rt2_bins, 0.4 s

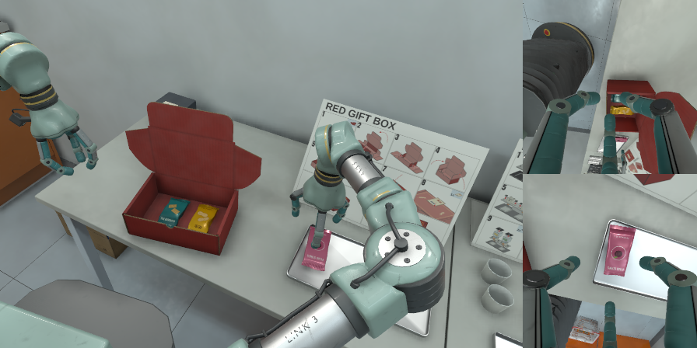R 537 -342 113, 0 0 -100, -37 -93 0, 96, tips 0 -56 147, 48 28 147, -48 28 147. L 443 197 216, 0 -21 -98, 82 56 -12, 34, tips 0 25 147, 22 -12 147, -22 -13 147. Base. Camera -18 -334 746, 72 17 -67, 29 -96 6

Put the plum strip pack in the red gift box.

0 133 110 106 128 127 183 83 128 128 128 128 128 128 128 128 128 128 128 128 128 128 128 193 128 128 128 128 128 128 128 128 128 128 128 128
